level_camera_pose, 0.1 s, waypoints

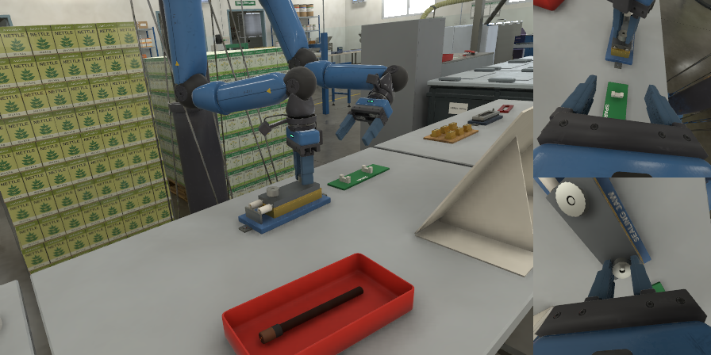R 66 319 829, 0 100 0, -29 0 96, 29. L 215 262 957, -64 59 -50, -62 0 79, 80. Base. Camera 390, -3 35 94, 100 8 0
R517580457500600500471500596029 L554565489436559450438500579080 B500500500

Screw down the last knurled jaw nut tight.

R517579457500600500519500598020
